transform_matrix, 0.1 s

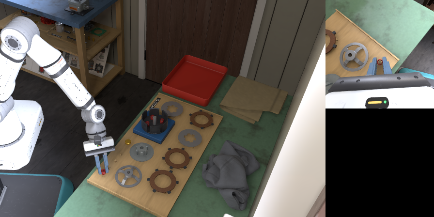R 503 -196 50, 18 -51 -84, -95 -32 0, 16. Base. Camera 683 -1056 1188, 3 73 -68, 100 1 5
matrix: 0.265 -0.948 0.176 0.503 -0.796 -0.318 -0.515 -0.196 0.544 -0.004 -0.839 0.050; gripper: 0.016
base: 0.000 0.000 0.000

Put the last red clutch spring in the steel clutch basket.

matrix: 0.265 -0.948 0.175 0.523 -0.796 -0.317 -0.515 -0.172 0.544 -0.003 -0.839 0.071; gripper: 0.011
